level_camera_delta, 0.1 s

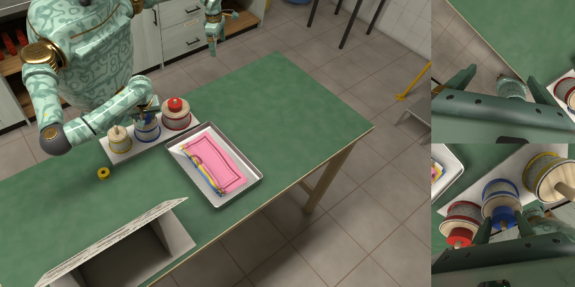R -220 951 836, -9 95 29, -96 -1 -28, 50. L 53 889 1203, 17 98 -6, -34 0 -94, 110. Base. Camera 1905, 4 80 60, 100 -5 0

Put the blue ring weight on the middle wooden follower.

R500503500500500500490 L500500500 B500500500
